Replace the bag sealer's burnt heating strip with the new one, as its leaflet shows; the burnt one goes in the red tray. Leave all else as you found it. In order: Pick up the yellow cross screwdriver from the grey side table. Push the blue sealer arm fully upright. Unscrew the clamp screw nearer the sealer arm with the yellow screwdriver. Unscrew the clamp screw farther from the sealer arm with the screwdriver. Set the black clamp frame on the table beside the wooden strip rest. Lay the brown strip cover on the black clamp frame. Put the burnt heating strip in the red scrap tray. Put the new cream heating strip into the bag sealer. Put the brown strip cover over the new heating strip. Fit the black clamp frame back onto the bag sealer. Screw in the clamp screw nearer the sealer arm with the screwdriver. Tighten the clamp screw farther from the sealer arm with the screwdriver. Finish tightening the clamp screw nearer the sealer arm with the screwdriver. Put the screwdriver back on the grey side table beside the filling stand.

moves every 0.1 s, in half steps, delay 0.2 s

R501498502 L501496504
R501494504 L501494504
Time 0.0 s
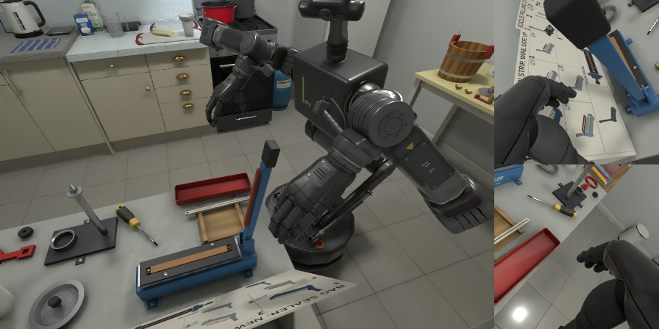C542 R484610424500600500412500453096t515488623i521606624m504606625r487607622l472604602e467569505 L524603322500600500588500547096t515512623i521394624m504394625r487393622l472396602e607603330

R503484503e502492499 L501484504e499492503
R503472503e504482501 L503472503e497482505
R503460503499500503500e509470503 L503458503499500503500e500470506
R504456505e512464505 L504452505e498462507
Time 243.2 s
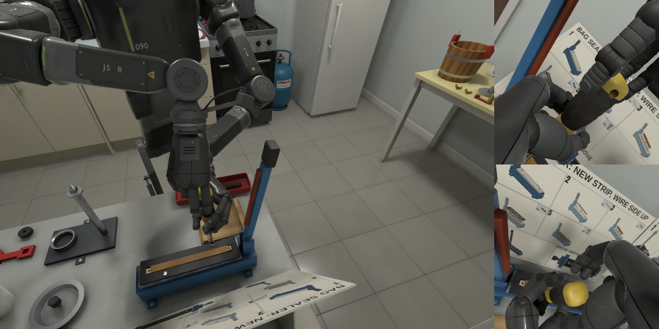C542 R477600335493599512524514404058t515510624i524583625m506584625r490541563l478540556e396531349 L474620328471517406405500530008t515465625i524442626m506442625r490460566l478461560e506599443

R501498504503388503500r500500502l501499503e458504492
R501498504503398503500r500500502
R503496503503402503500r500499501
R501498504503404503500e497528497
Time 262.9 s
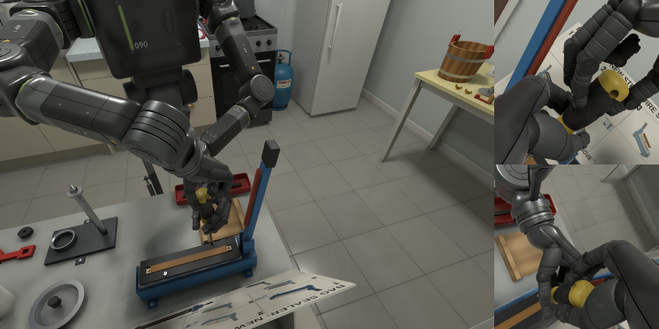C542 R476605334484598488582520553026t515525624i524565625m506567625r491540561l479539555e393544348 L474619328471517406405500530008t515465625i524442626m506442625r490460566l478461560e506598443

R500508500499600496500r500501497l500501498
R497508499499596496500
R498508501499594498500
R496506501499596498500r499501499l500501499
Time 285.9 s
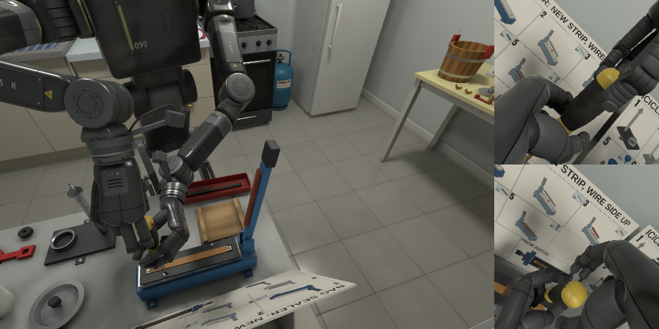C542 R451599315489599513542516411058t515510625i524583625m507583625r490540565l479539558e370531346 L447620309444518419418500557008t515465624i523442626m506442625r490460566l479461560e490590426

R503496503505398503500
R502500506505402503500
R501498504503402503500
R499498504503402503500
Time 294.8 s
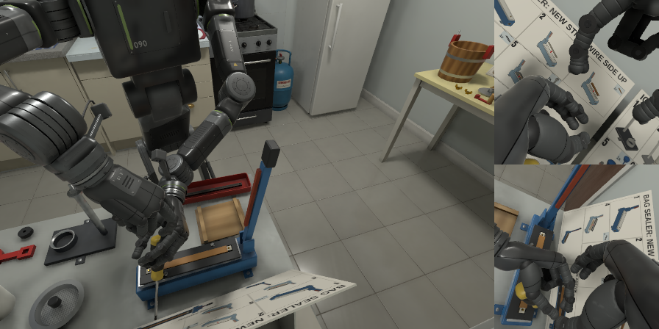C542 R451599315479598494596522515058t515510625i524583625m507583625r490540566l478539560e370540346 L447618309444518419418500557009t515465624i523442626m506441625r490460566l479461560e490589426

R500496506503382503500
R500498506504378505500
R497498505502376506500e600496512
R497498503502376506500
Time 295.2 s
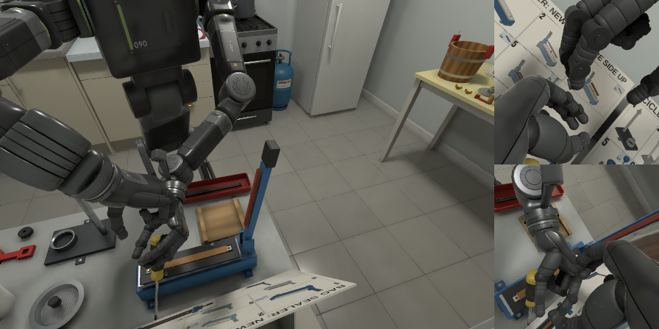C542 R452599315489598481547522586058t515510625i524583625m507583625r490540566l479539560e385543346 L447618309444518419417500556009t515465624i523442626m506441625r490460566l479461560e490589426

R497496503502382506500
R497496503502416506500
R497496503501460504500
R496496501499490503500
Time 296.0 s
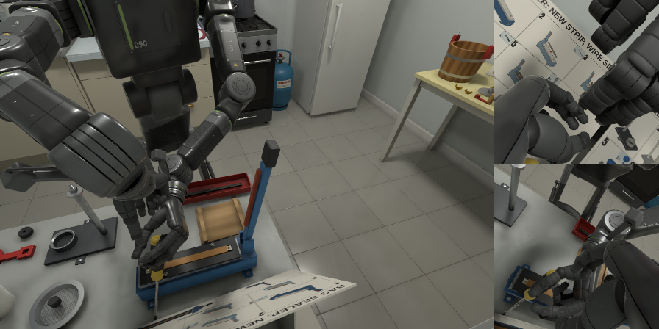C542 R451599315501598479480521596058t515510625i524583625m507583625r490540566l479539560e401541350 L447618309444518419418500557009t515465624i523442626m506441625r490460566l479461560e490589426

R501500502
R501502502
hold
hold
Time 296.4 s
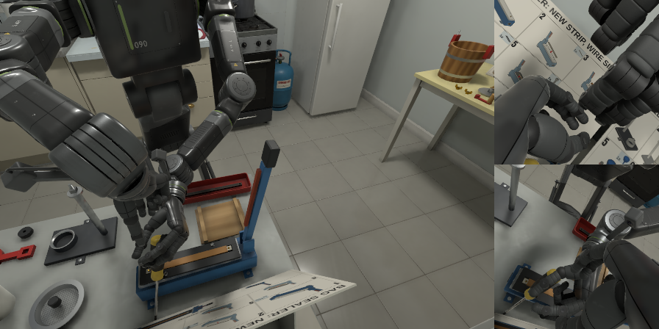C542 R451599315501598479480521596058t515510625i524583625m507583625r490540566l479539560e402542350 L447618309444518419418500557009t515465624i523442626m506441625r490460566l479461560e490589426

hold
Rt500504500i500496500m500496500 L503496503t500504500i500496499m500496500
Ri500498500m500498500 L506496505t500509500i500490499m500490500
R499496504t500510499i499495500m500495499r500500498l500501498 L510488505t500514500i500485500m500486500
R499492504497502499500t500500499i500499500m500499500r500500501l500501500 L516478512t500516500i500484500m500484500
R501486504497506497500t500506499i500495500m500496499r500500499l500500499 L531474530498498501500
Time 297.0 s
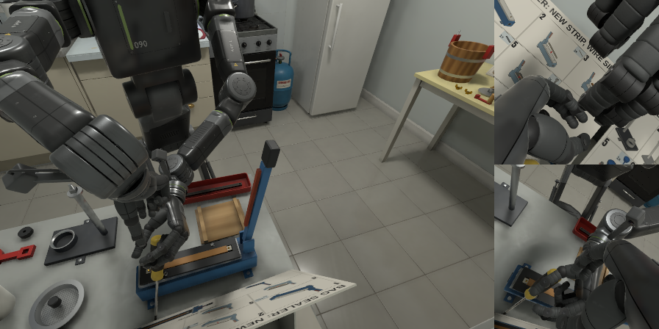C542 R451599315501598479480521596051t515515624i524580625m507580625r490540565l479539559e402542350 L448618309444518419418500557026t515473624i523432625m506432625r490460566l479461560e491589427

R502482506495510497500t500497500i500501500m500501500r500500501l500499501 L544478553498496501500
R501482510492514496500i500501500e470486491 L556488579e585512555
R498486515487520493500l500500501e448486487 L566492595498496501500e591510568
R493498523480534490500e419492484 L570496604498494501500e588508579
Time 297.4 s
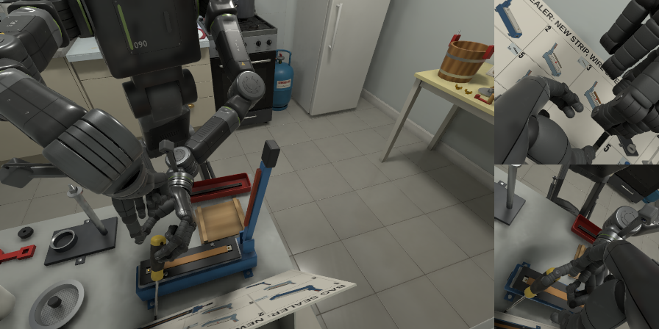C542 R452597315501597476485523596047t515516624i524578625m507578625r490540565l479539559e397540349 L454614316446518418416500555047t515484624i523422625m506422625r490460566l479461560e504591434

R491510532472546484500 L569494604
R489518539469552481500 L567496598500496500500
R492524540469554481500 L562496590500496500500
R495528537469554481500 L547496569498496501500
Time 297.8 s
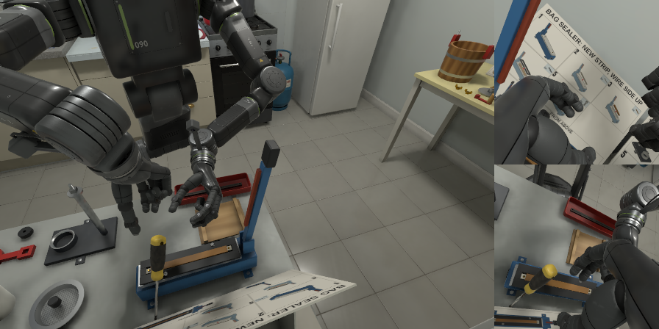C542 R450598319501592461511539592050t515514624i524579625m507580625r490540566l478539560e379539346 L468613336449517416415500552048t515485624i523422625m506421625r490460566l479461560e520592450

R496536535469554482500 L531498545
R498544532474548483500 L515498522
R496554528476542484500
R498558521479536486500e489522504
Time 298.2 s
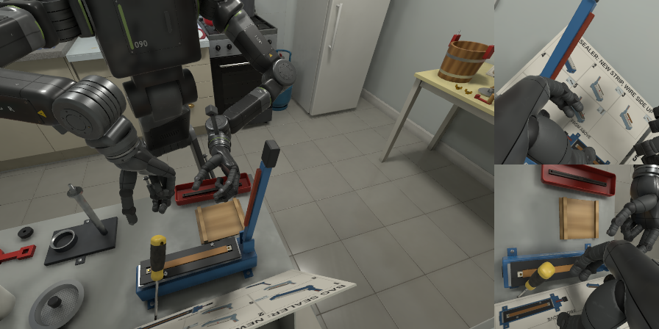C542 R449604325494582443548553570050t515514624i524579625m507580625r490540566l478539560e368541346 L476613349451517415413500550048t515485624i523422625m506421625r490460566l479461560e526592460

R498560520479532488500e499524503
R499556517482530489500
R500550515484526490500
R501534510489520493500
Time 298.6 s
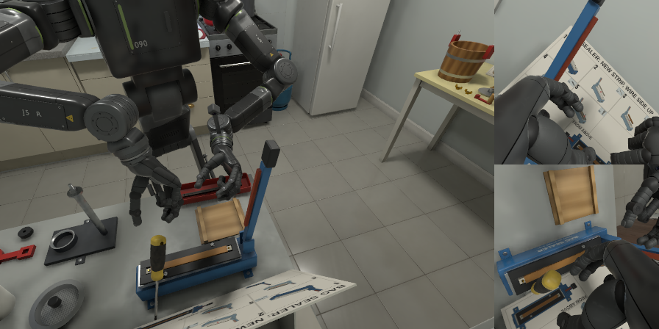C542 R448617329485573433569556545050t515514624i524579625m507580625r490540566l478539560e367547347 L476613349450517415414500550048t515485624i523422625m506421625r490460566l479461560e526592460

R501522508492512494500
R499508504495506497500
hold
hold
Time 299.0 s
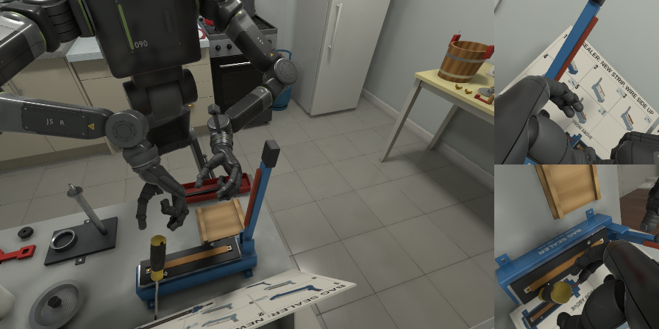C542 R448622330481569431575556535050t515514624i524579625m507580625r490540566l478539560e368551347 L476613349450517415414500550048t515485624i523422625m506421625r490460566l479461560e526592460

hold
hold
L499500503
R498498501 L498504501
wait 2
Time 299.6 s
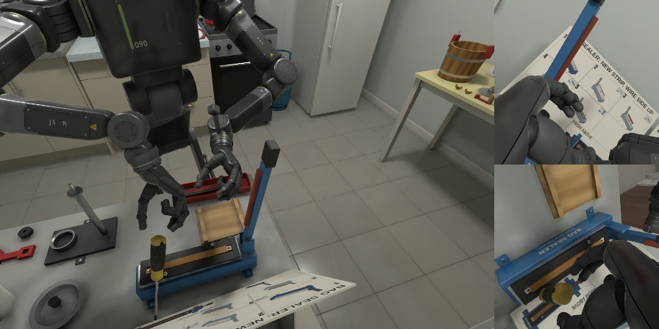C542 R448622330481569430575556534050t515514624i524579625m507580625r490540566l478539560e368551347 L476614349450517415414500550048t515485624i523422625m506421625r490460566l479461560e526592460

hold
R499502498t500503500i500497500m500497500
R498508494t500504500i500498500m500499500
R498516488t500511499i500495499m500496499r500500498l501500498
R498524482t500501500i500499500m500500501r500499500l501500500
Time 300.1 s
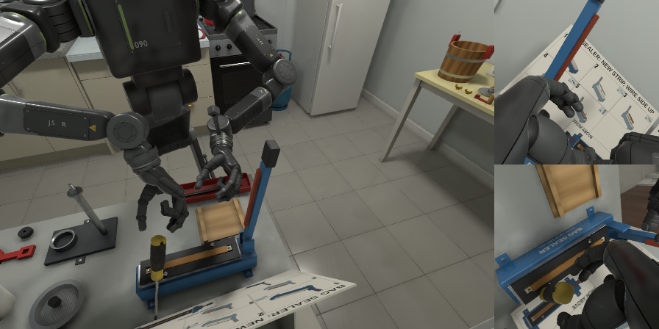C542 R448623329480569430575556534046t515516624i524577625m507578625r490540566l478539560e367551347 L476614349450517415414500550048t515485624i523422625m506421625r490460566l479461560e526592460

R497530478t500506500i500496500m500496500r500500499l500500499
R498532475501500502500t500496501i500501501m500500501r500500501l500500501
R497530478
R500526479i500502500
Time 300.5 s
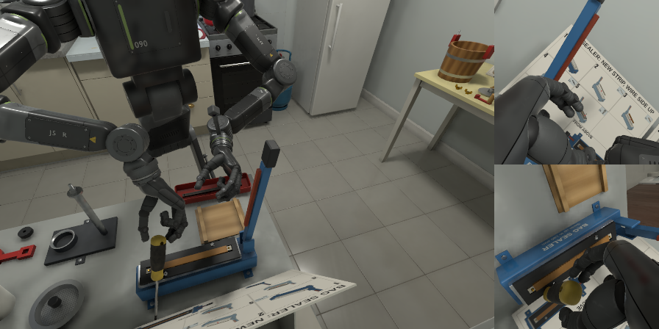C542 R447629325480569431575556534038t515522624i524574625m507575625r490540565l479539559e368554348 L476614349450517415414500550048t515485624i523422625m506421625r490460566l479461560e526592460

R498520486
R499512492
R499504496
hold
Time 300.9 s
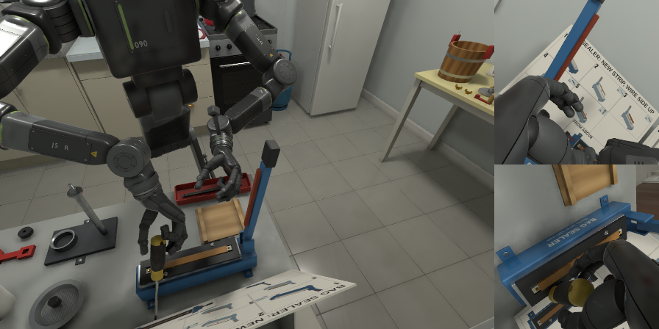C542 R447634321480569431575557535043t515518625i524576625m507577626r490540566l479539560e369556348 L476614349450517415414500550048t515485624i523422625m506421625r490460566l479461560e526592460

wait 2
R501498502500502500500t500506500i500495500m500495500
hold
Rt500506500i500495500m500494500
R499496503498498501500t500505500i500495500m500494500
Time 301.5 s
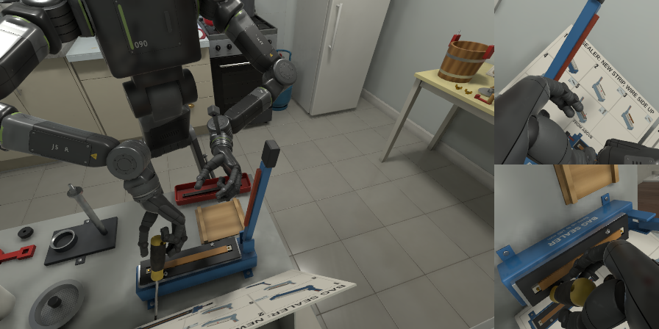C542 R447634321479569431575556534036t515522625i524573625m507573626r490540566l479539560e370556348 L476614349450517415414500550048t515485624i523422625m506421625r490460566l479461560e526592460

R499496503498500501500t500504500i500495500m500494500
R499496503500500500500t500500499i500495500m500499500
Rt500505499i500499500m500497499
Rt501515496i499496498m499494497r500500498l500500498
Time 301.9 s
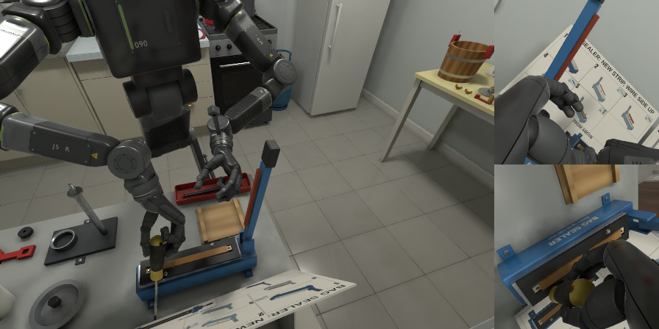C542 R447634321479569431575557534030t515523625i524568626m507569626r490540566l479539560e370556348 L476614349450517415414500550048t515485624i523422625m506421625r490460566l479461560e526592460

Rt502523494i499492498m499490496r500500497l501500497
Rt502523493i498489497m499488496
Rr500500497l501501497
Ri498488497m500488496r500500497
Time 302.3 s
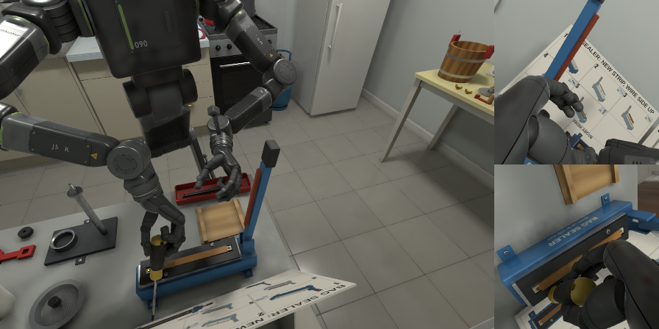C542 R447634321479569431575557534026t516527624i524569625m506568625r490540563l479539557e369556348 L476614349450517415414500550048t515485624i523422625m506421625r490460566l479461560e526592460

Rl500500498
Rr500500497l500500498
hold
Rt501521494i499488497r500501497l500501498
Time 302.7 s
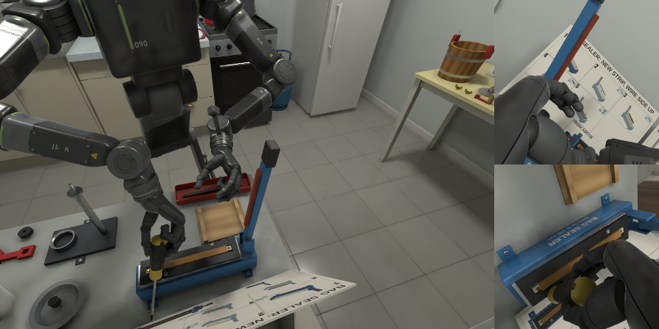C542 R447634321479569431575557534026t516527624i523569625m506568626r490540560l479540554e369556348 L476614349450517415414500550048t515485624i523422625m506421625r490460566l479461560e526592460

R500492506
R501486510
R502480512t501521493r500501499l500501499
R501472510503498501500
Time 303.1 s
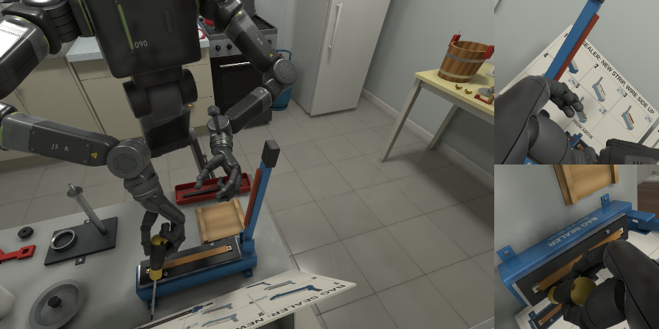C542 R447633322480569431575557534026t515527624i524568625m506568626r490541558l479541552e369556348 L476614349450517415414500550048t515485624i523422625m506421625r490460566l479461560e526592460

R502462506509494503500
R501450497517486507500r499501499l500501499e500460494
R500438487526480511500
R500430479531476511500
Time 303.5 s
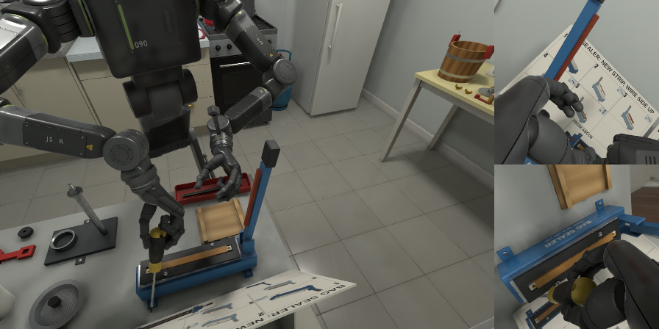C542 R448625322481574435570556544026t515527624i524568625m506568626r490542557l478542551e369551347 L476614349450517415414500550048t515485624i523422625m506421625r490460566l479461560e526592460

R504428478533474511500
R502432480533468513500
R503438482531458513500
R502446485531452511500
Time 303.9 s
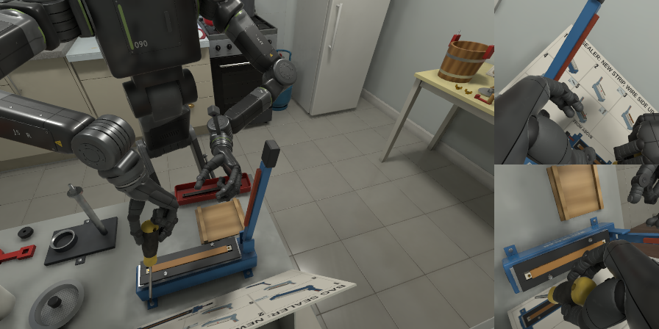C542 R448612318486586450555548568026t515527624i524568625m506568626r490542556l478542551e372544346 L476614349450517415414500550048t515485624i523422625m506421625r490460566l479461560e526592460

R503448484528448510500
R503452484528448510500
R504460486526446511500
R504470492524446509500
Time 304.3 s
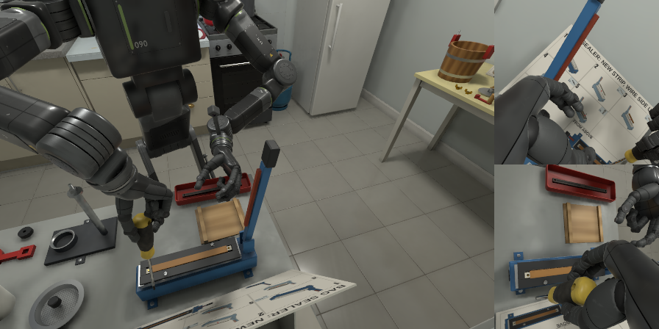C542 R449603315495594465523535591026t515527624i524568625m506568626r490542556l478542551e382542346 L476614349450517415414500550048t515485624i523422625m506421625r490460566l479461560e526592460

R505480494521444508500
R505488496516452505500
R504494499512462505500
R501496502507476502500
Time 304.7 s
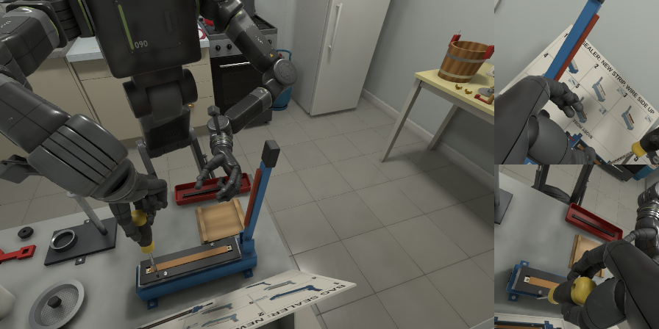C542 R450600314501598479488521597026t515527624i524568625m506568626r490542556l478542551e397542349 L476614349450517415414500550048t515485624i523422625m506421625r490460566l479461560e526592460

R499498503503488501500
R499498503
hold
hold
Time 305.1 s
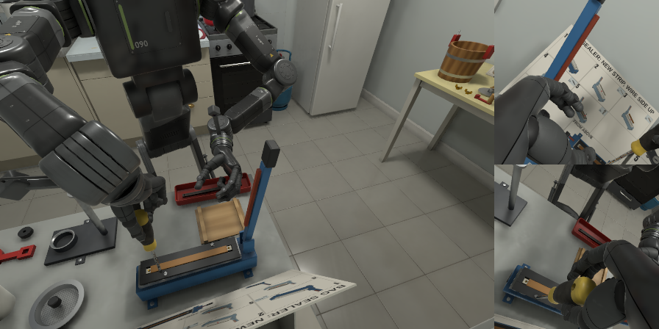C542 R451600314502598481479519596026t515527624i524568625m506568626r490542556l478542551e402542350 L476614349450517415414500550048t515485624i523422625m506421625r490460566l479461560e526592460

R499502503500502500500 L491502490
R501506502502502499500 L480506477500502500500e485500471
R500510500506500498500 L460510454500504500500
R498512501506500500500 L449514438500506500500
R498512501506500500500 L439518427500508500500
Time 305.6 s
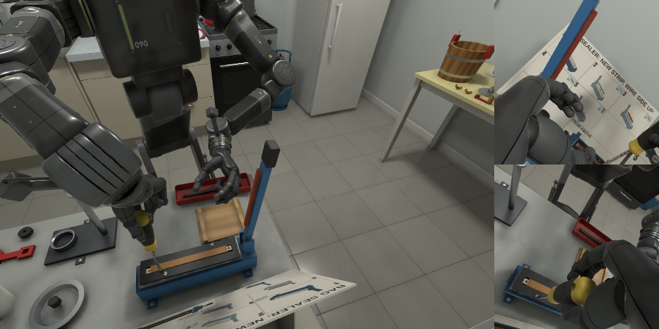C542 R451601314502598483480518596026t515527624i524568625m506568626r490542556l478542551e403543351 L473615344449517415414500551048t515485624i523422625m506421625r490460566l479461560e523593455

R498508501 L441518426502508499500
L445512433e440498435
R499498504 L452508440500504500500e442494443
L459504450e445494452
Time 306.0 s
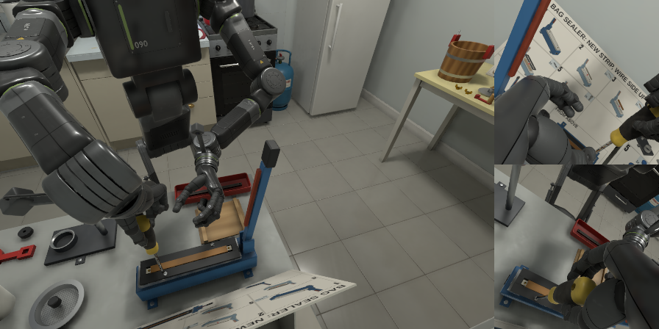C542 R451604314502599486480515597026t515527624i524568625m506568626r490542556l478542551e406545352 L461619329445517418417500556048t515485624i523422625m506421625r490460566l479461560e511594442

L465500455
L470498459
L470498459
L470498459
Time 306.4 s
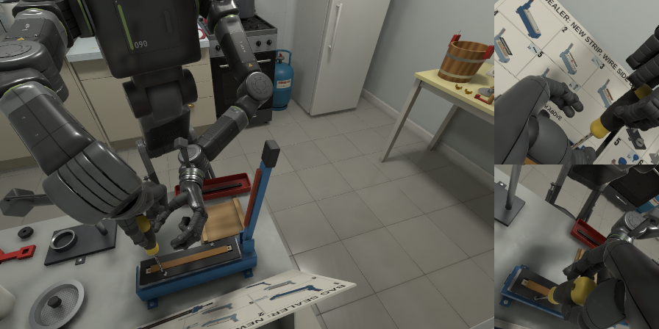C542 R451604314502599485480515597026t515527624i524568625m506568626r490542556l478542551e406544352 L454620320444517419418500557048t515485624i523422625m506421625r490460566l479461560e500593434

L471498461
L476496470
L486496481
L494496494
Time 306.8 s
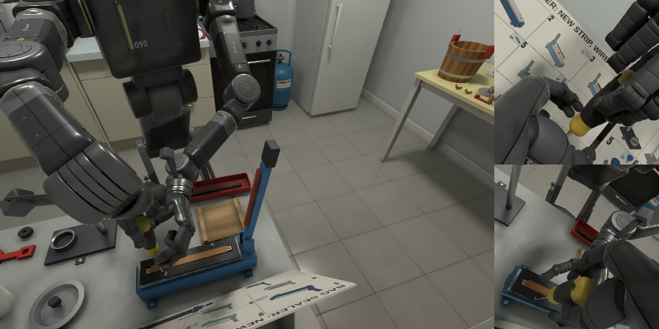C542 R451604314502599485480515597026t515527624i524568625m506568626r490542556l478542551e406544352 L448620311444517419418500557048t515485624i523422625m506421625r490460566l479461560e490591428

hold
hold
L501498504
hold
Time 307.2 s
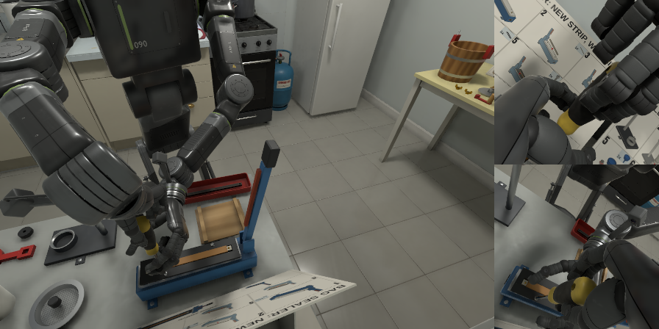C542 R451604314502599485480515597026t515527624i524568625m506568626r490542556l478542551e406544352 L447620309444517419418500557048t515485624i523422625m506421625r490460566l479461560e489591427

L501498502
hold
R500496506
hold
hold
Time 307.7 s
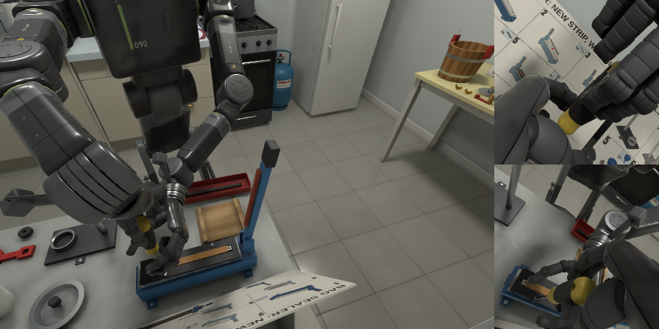C542 R451604314502599485480515597026t515527624i524568625m506568626r490542556l478542551e406544352 L447620309444517419418500557048t515485624i523422625m506421625r490460566l479461560e488591427

hold
R502498506 Lt500495500i500505500m500505500
R502500506
R502500508 Lt500495500m500505500
R502500506t502520494i498488496m500488495r500501499 Lt500496500i500504500m500505500
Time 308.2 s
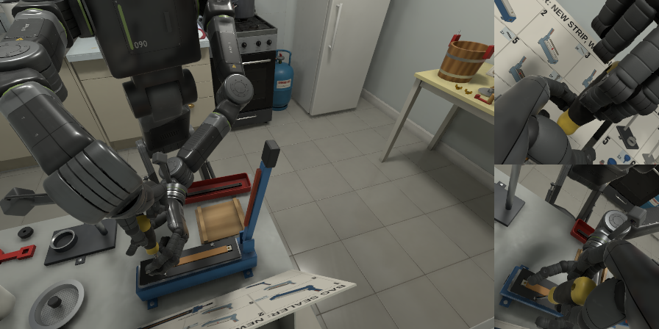C542 R451604314502599485480515597026t515527624i524568625m506568626r490542556l478542551e406545352 L447620309444517419418500557044t515482624i523424625m506424625r490460566l479461560e488591427

Lt500497500i500504500m500504500
Lt500497500m500503500
Lt500496499i500501500m500502499r500500499
Lt500499500i500501500m500501500r501500500
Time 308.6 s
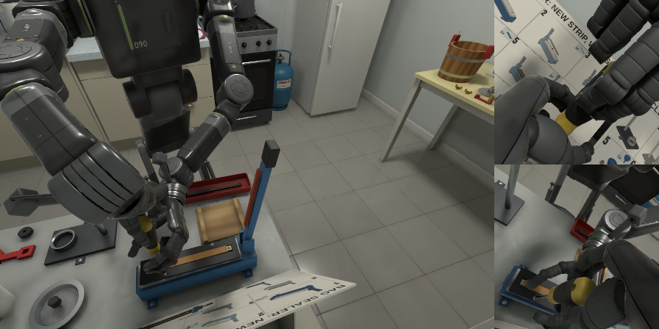C542 R451604314502599485480515597026t515527624i523568625m506568625r490543556l478542551e406545352 L447620309444517419418500557032t515477624i523430625m506430625r490460566l479461560e488591427

Lt500497500i500501500m500502500
Lt500500501m500500501
R501496504 Lt500496500i500502500m500502500r500500499l500500499
R503496503 Lt500501500i501500500m500499500r499500500l500500499
Ll499500500
R503498503 Li500499500l500500501
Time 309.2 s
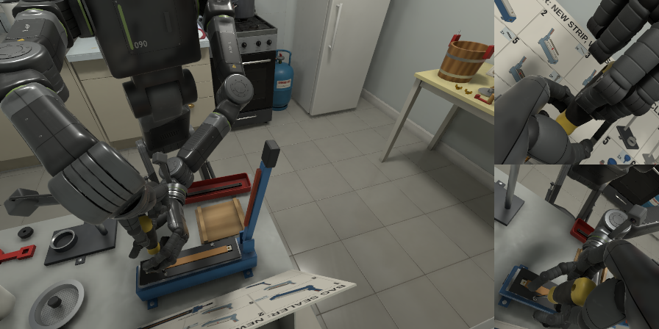C542 R451604314502599485480515597026t515527624i523568625m506568625r490543556l478542551e407545352 L447620309444517419418500557027t515474624i523432625m506432625r490460566l479461559e488591427

hold
Ll501500500
hold
hold
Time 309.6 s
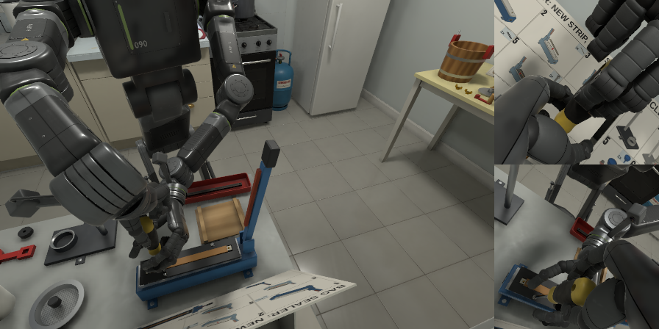C542 R452605314502599485480515597026t515527624i523568625m506568625r490543556l478542551e408545353 L447620309444517419418500557030t515475624i523431625m506431625r490460566l479461560e488591427

R499498504 Lt500499500m500501500
R499500504 Lt501492499i500503500m500504499r500500499l500500499
R499502504 Lt500498500i500500501m500501500r501500500l501500500
R500502506 Lt500492498i500504499m500504498r500500498l500500499
R499502504 Lt499503500i500501500m500499500r500500501l500500501
R499502504 Lt500503501
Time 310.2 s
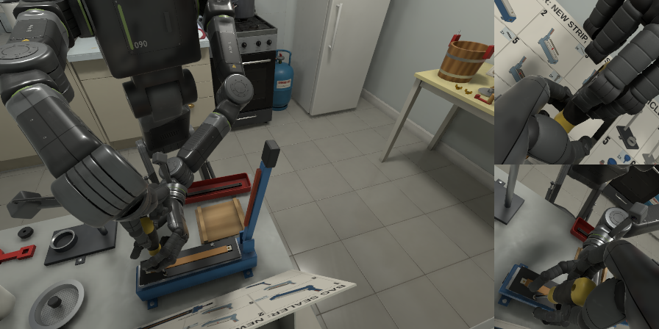C542 R452605314502599485480515597026t515527624i523568625m506568625r490543556l478542551e408545353 L447620309444517419418500557023t515471624i523432625m506433625r490460566l479461559e488591427

Lr500500501l500500501
Lt500502501i500499500
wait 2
R495502504494544502500e455498483 Lt500494500i500504500m500505500
R493504504488588502500t502520494i499490497m500490496 Lm500509500
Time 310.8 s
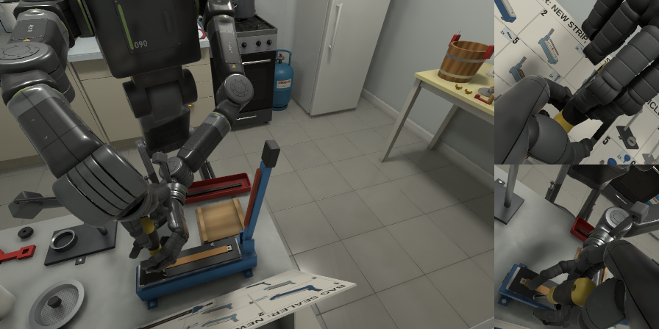C542 R452605314503599485480515597026t515526624i523567625m506568625r490543556l478542551e408545353 L447620309444517419418500557027t515474625i524433625m506432625r490460566l478461560e488591427

R490504503490616501500e385500467 Lt500494500i500504500m500504500
R494502502495622497500e393502479 Lt500495500i500505500m500504500e503494495
R498502501497628497500t502520495i498491498m500490497 Lm500503500
R502500499497628497500 Lt500499499i500501500m500501500
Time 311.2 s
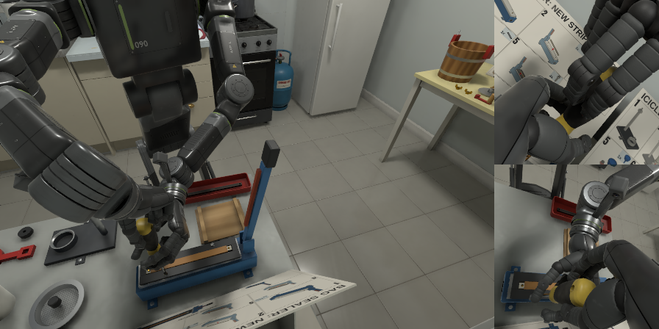C542 R451606314491598481536520591027t515526624i524567624m506568624r490543556l478542551e389545347 L447620309444517419418500557015t515468625i524437625m506439625r490460566l478461560e489591427

R503500501497622497500m500491497e411490499 Lt500493498i500503499m500503499r500500499l501500499
R500500500499616496500i499491498 Lt500499500i500501500m500499500r500500499
R498502501499610496500 Lt500494498i500503499m500503499
R500502500497604497500e461472502 Lt501490496i499505498m500505498r500500497l500500498
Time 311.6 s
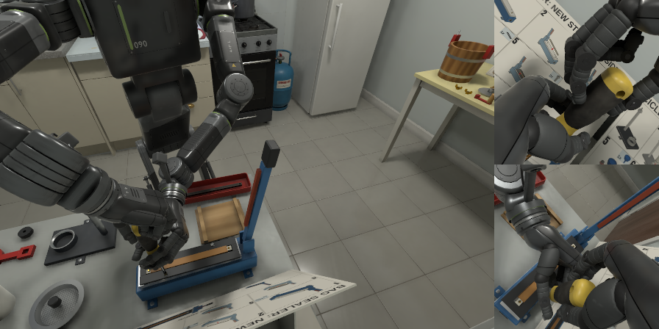C542 R451606314481598492592520533027t515526624i523567625m506568625r490543556l478542551e371543346 L447620309444517419418500557007t515463624i524441625m506442625r490460566l479461560e489590426

R498500501497600499500 Lt501488496i499505498m500506498l500500497
R499500503497598499500 Lt501492498r500500497l501500497
R497502503499598498500 Lr500500497l501499497
R499502503497600499500 Lt499509503i501497502m500495502r500500502l500500502
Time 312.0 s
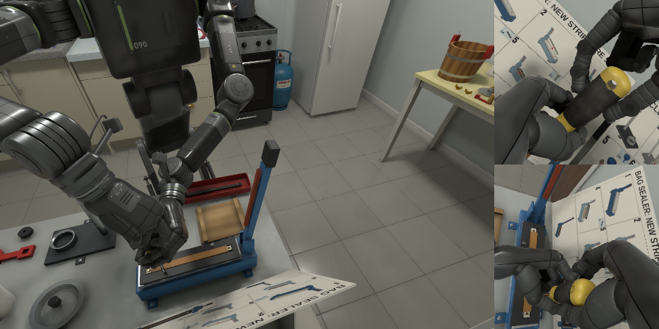C542 R450606314483598506588518457027t514526624i524567625m507569625r490543556l478542551e365538347 L446620309444517419418500557000t516456622i523445623m506446623r490460563l479461556e489591426

R496502501497604499500 Lt499510503r500500502l500500503
R497502503497608499500t506519495m499489497 Lt499510503i501497502l500500503
R496502501497618499500 Lt500506502r500500502l500500502
R497500503497624499500 Lt500501500
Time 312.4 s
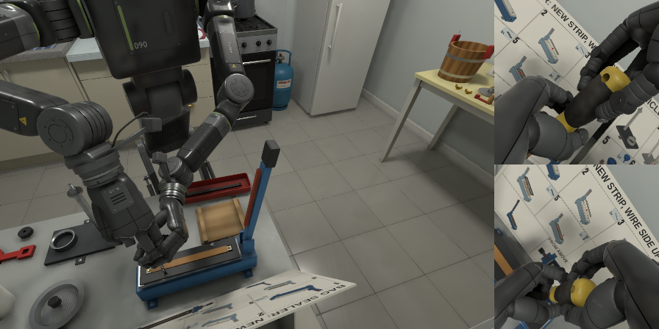C542 R450606314492599514540516410026t514526624i524567625m507568625r490543556l478542551e368536346 L447620309444517419417500556009t515466625i524442625m506442625r490460564l479461558e489590426

R497500503497626499500e575506497 Lt500498499r500500502
R497500505499626498500 Lt500497499
R497500505499628498500
R497500505498628501500e576524509
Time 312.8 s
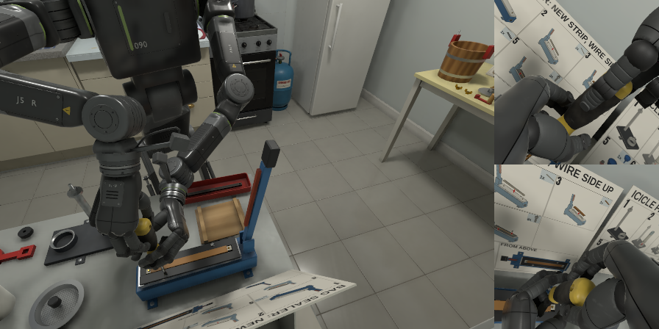C542 R450606314505599514469515406026t516526625i524568625m506568625r490543556l478542551e381538346 L447620309444517419418500557010t515466625i524442626m506442625r490460566l479461560e489590426

R498500507498628501500 Le498500501
R499500509497620499500t501519494m500491497
R500500506499578498500
R499502504500534500500
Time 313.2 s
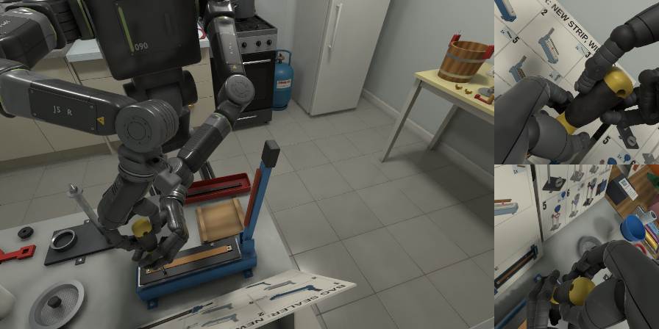C542 R450606314515599504408516464026t516526625i524568625m506568625r490543556l478542551e395541348 L447620309444517419417500557009t515465625i524442626m506442625r490460566l479461560e489590426

hold
R499500504
hold
hold
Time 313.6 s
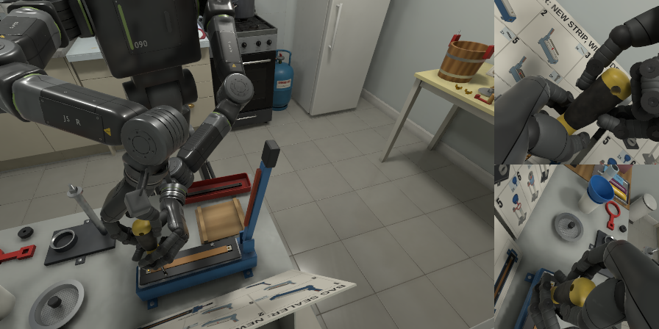C542 R450606314516599500402516487026t516526624i524568625m506568625r490543556l478542551e397542349 L447620309444517419418500557009t515465625i524442626m506442625r490460566l479461560e489590426

hold
L503498503
hold
hold
L501496502
